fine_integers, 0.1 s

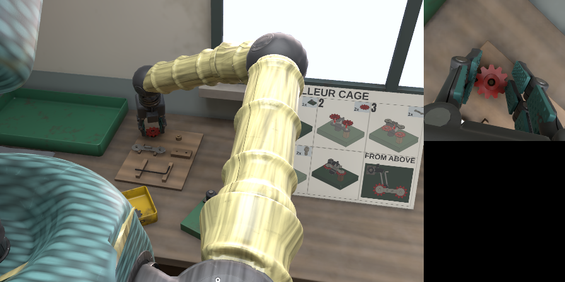R 932 115 44, 36 14 -92, 37 -93 0, 45. Camera -182 -251 897, 77 12 -62, 15 -99 -1
93186,11543,4437,-29636,-5652,-5879,4518

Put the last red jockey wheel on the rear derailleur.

93192,11517,4435,-29613,-5731,-5862,770
